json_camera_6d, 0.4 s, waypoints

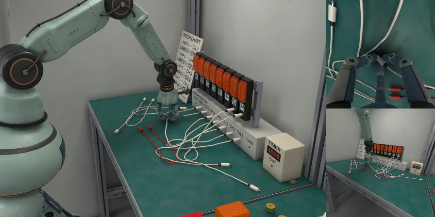R 27 40 1575, 7 83 55, -24 55 -80, 13, tips 0 -18 145, 12 6 146, -11 6 146. Base. Camera 681, -2 -92 -40
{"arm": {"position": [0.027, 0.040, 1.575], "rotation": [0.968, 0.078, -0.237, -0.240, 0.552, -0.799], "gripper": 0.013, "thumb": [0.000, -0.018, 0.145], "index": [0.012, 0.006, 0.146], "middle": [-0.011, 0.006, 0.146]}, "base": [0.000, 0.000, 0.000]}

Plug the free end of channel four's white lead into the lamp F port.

{"arm": {"position": [0.027, 0.022, 1.563], "rotation": [0.967, 0.069, -0.246, -0.242, 0.556, -0.795], "gripper": 0.000, "thumb": [0.000, -0.014, 0.144], "index": [0.004, 0.001, 0.142], "middle": [-0.003, 0.002, 0.142]}, "base": [0.000, 0.000, 0.000]}
